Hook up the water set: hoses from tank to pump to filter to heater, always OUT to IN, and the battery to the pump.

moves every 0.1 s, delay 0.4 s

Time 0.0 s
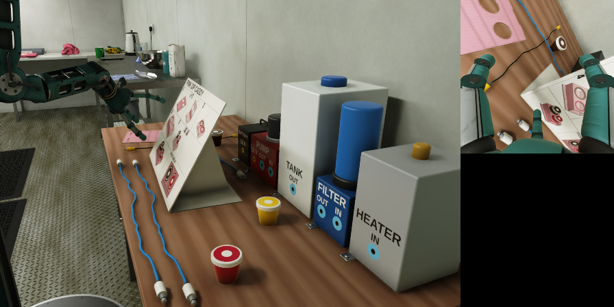C520 R429582556566565536564476427148t500416653i573542653m427542653e366536467

hold
R502497504501503502500t500506500i495497500m505497500
R504492511503507504500t500512500i490494500m510494500
R507487520506511506500t500511500i490494500m510494500
R509484528507514508500t500509500i491495500m509495500
R510482532507515509500t500506500i491495500m509495500
R511481532507516509500t500505500i491495500m509495500
R512481528507516509500t500505500i491495500m509495500
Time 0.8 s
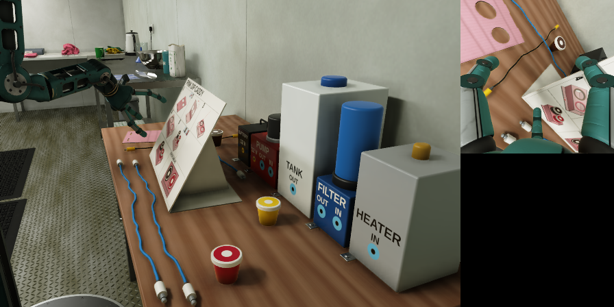C520 R430579560566567533558482420131t500426653i564537653m436537653e369536471

R513480523507515509500t500507500i497498500m503498500
R514482513507513508500t500508500i497498500m503498500
R514485504506512507500t500500501i495497500m505497500
R510490500504508505500t500509500i480489498m520489498
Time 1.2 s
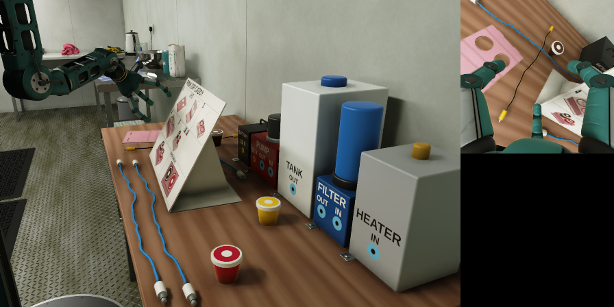C520 R435571574564573525539498408110t500434653i554531653m446531653e376537484

R505495499502504502500t500501500i500500499m500500499
R501499499t500507499i496498500m504498500
Rt500499499i510506500m490506500
Rt500498499i501500500m499500500
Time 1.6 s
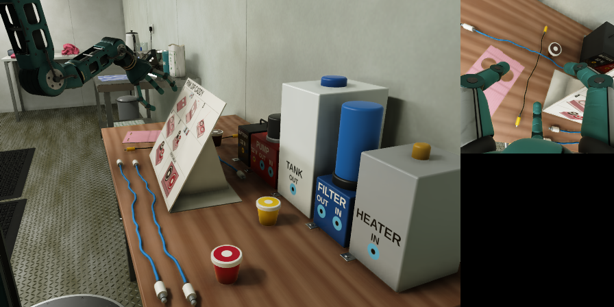C520 R441565577560577521522509403095t500439654i546527653m454527653e380537491

R502496497499503500500t500502500i494497500m506497500
R505491492497508501500t500509500i490494500m510494500
R508483487495513502500t500513500i490494500m510494500
R512478485494516503500t500512500i490494500m510494500
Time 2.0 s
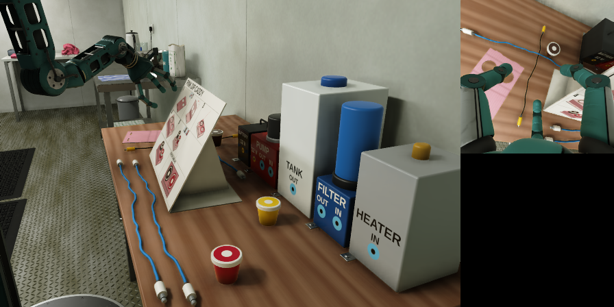C520 R441564577560577521521510403094t500443652i547527652m453527652e380537491

R515474484494517503500t500512500i490494500m510494500
R518472483494517503500t500512500i490494500m510494500
R520471482494518503500t500512500i490494500m510494500
R521472481493518503500t500512500i496497500m504497500
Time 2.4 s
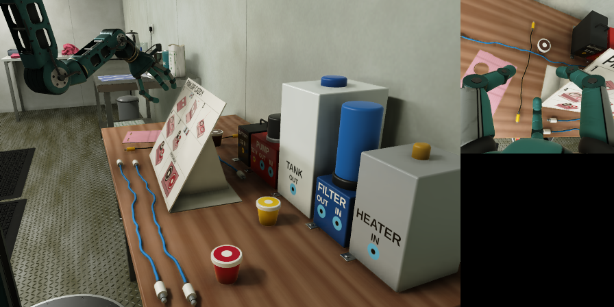C520 R444558571560580506504504400070t500454652i536521652m464521652e382536495

R522473481493518503500t500505500i495497500m504497500
R523475480493517504500t500505500m503498500
R523478478492517504500t500504499i494496498m506496498
R523481477492517504500t500513495i484491493m516491493
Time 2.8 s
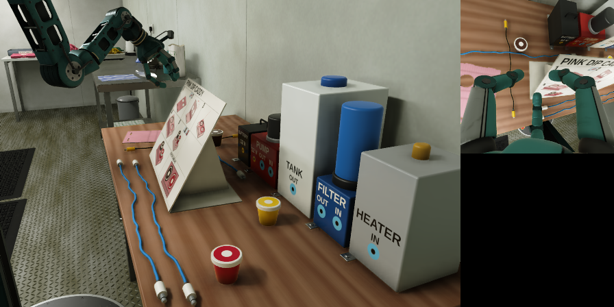C520 R452546563555582483478495403043t500469653i525515653m475515653e389532506

R523484477493517504500t500503499i496498499m504498499
R523487476493517504500t500508497i490494496m509495496
R522491475492517504500t500494503i508505504m492505504
R521495475492516504500
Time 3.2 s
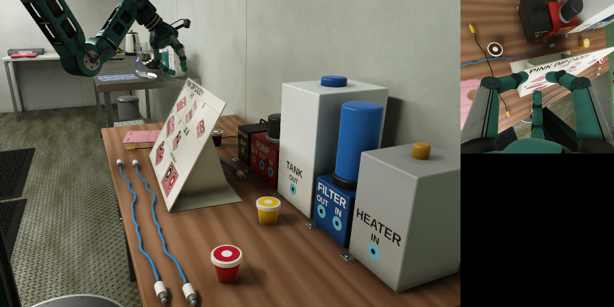C520 R462536553542582462455483413027t500476651i518511651m482511651e399526516

R520499475493516504500
R519502475493517504500t500498501
R517505477493517504500
R515508479493516505500
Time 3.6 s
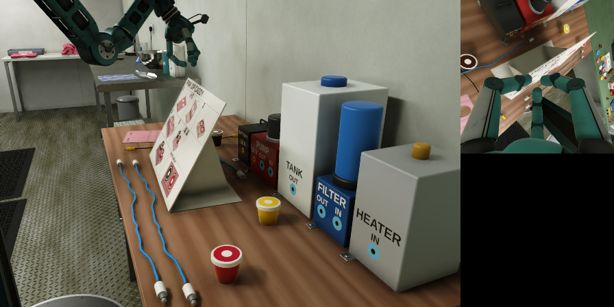C520 R471532542525579444436470429027t500477652i518510651m482511651e409519521

R513509482493515505500
R511510485494514504500
R508510489495512503500
R505508492496510503500
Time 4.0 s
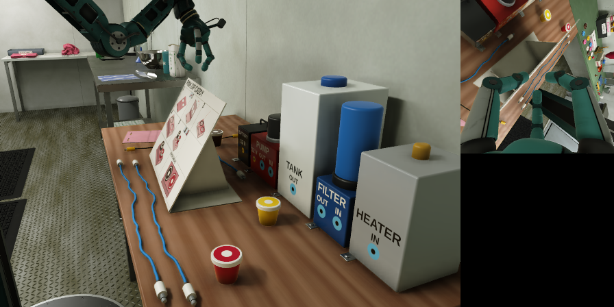C520 R477534531504573432423459451034t500475653i521512653m478513653e418514521

R502505496497507502500
R501502499
hold
hold
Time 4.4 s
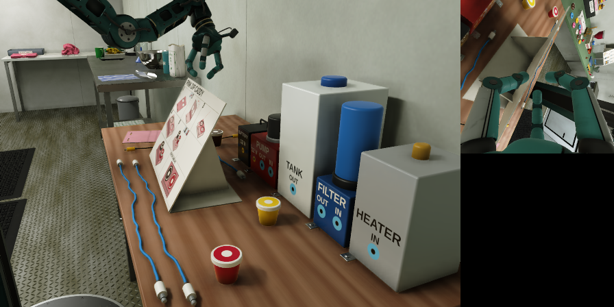C520 R481538526486567427418451470034t500475653i522512653m478513653e425508522

R499501499
R499507492500500500500
R498515483500501500500t500501500i499500500m501500500
R495522475t500505498i495497498m505497498
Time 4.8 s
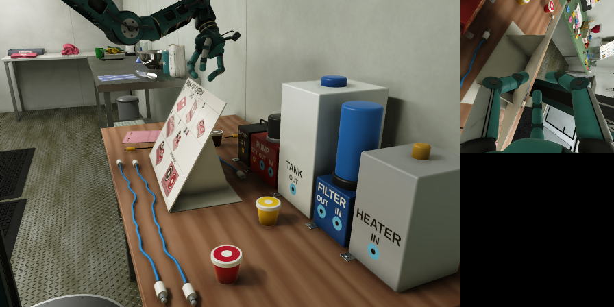C520 R481539525484566427418450473034t500475653i522512653m478513653e426507522

R494525472t500503500i498499500m502499500
R494523474t500505500i496498500m504498500
R495518480i497498501
R497511488t500504500i496498500m504498500
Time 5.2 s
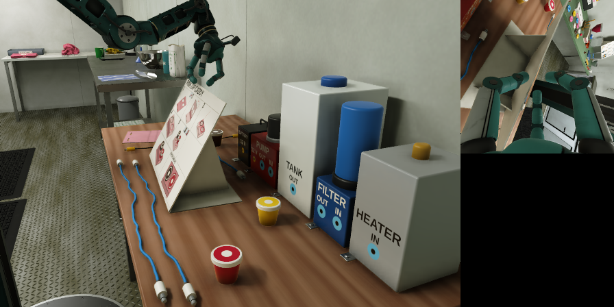C520 R480544519483566427418450473031t500476652i521512652m479512652e423512518

R499506494t500505500i496498500m504498500
Ri495497500m504498500
Rt500505500m504498500
Rt500505500i496497500m504498500
